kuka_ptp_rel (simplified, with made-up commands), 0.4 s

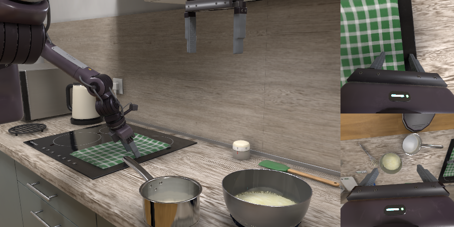R joints -5 144 11 102 -76 53 116, 420 -387 423, 0 0 -100, 0 100 0, 110. L joints 91 29 -125 87 -39 -18 134, 595 144 31, 44 -4 -90, -19 -98 -5, 67. Torso joints 869. Camera -128 -831 446, 67 71 -22, 72 -69 -3

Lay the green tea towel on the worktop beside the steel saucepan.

R: PTP_REL {A1 -0.03, A2 0.06, A3 -0.01, A4 -0.09, A5 -0.03, A6 0.07, A7 -0.08}
L: PTP_REL {A1 -1.28, A2 0.43, A3 1.56, A4 -0.45, A5 -0.52, A6 -0.64, A7 -1.11}
